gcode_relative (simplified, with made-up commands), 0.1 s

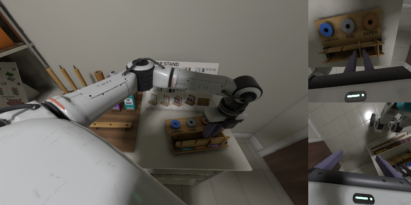R 340 -390 311, 0 0 -100, 0 100 0, 128. L 469 -34 89, 1 0 -100, 64 -77 0, 22. Base. Head 34 45. Camera 137 45 525, 59 39 -71, 56 -83 0

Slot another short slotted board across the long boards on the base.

T2 G91 G1 X-7.0 Y14.1 Z6.5 A0.1 B-0.1 C-1.9 S25.7
